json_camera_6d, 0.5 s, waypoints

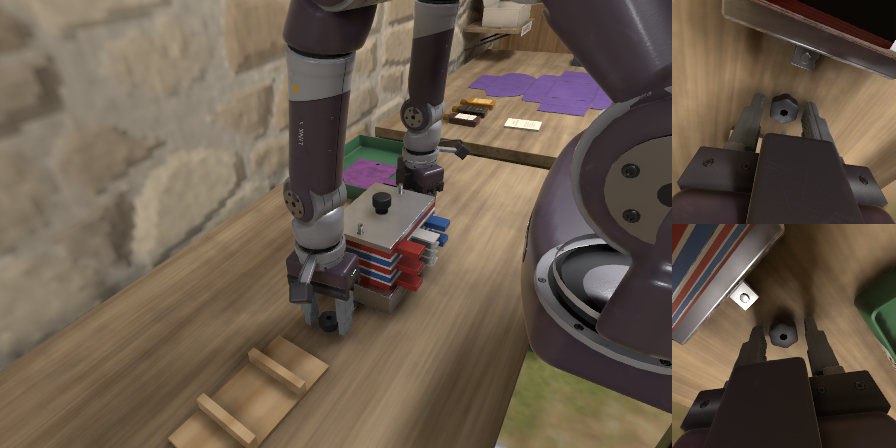R 172 -19 878, 7 83 55, -43 -48 77, 47. L -12 147 648, 7 83 55, 90 19 -39, 47. Base. Camera 1324, -6 -83 -56
{"right": {"position": [0.172, -0.019, 0.878], "rotation": [-0.902, 0.285, -0.324, -0.427, -0.476, 0.769], "gripper": 0.047}, "left": {"position": [-0.012, 0.147, 0.648], "rotation": [0.431, -0.519, 0.738, 0.900, 0.186, -0.395], "gripper": 0.047}, "base": [0.000, 0.000, 0.000]}

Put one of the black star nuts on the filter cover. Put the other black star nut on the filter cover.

{"right": {"position": [0.173, -0.016, 0.879], "rotation": [-0.902, 0.286, -0.323, -0.426, -0.476, 0.769], "gripper": 0.022}, "left": {"position": [-0.011, 0.151, 0.650], "rotation": [0.431, -0.522, 0.736, 0.900, 0.187, -0.394], "gripper": 0.000}, "base": [0.000, 0.000, 0.000]}
